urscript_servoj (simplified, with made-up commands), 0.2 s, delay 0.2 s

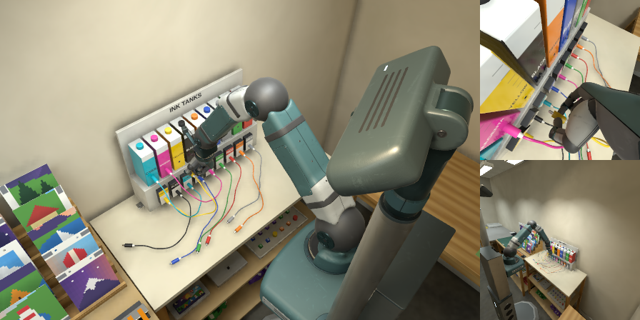R joints 3 42 105 21 104, 615 -2 150, 35 57 -75, -10 -77 -63, 1, tips 18 34 106, 18 56 108, 7 45 62. Torso joints 788. Base. Camera -110 531 1197, 46 -50 -74, -73 -68 1
servoj([0.0555, 0.7307, 1.8239, 0.3713, 1.8173])
rq_move(251)
set_thumb([0.018, 0.034, 0.106])
set_index([0.018, 0.056, 0.108])
set_middle([0.007, 0.045, 0.062])
set_torso([0.788])
set_base([0.000, 0.000, 0.0000])

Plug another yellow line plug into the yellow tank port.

servoj([0.0603, 0.7574, 1.7731, 0.3892, 1.7856])
rq_move(255)
set_thumb([0.019, 0.040, 0.104])
set_index([0.019, 0.050, 0.105])
set_base([0.000, 0.000, -0.0001])
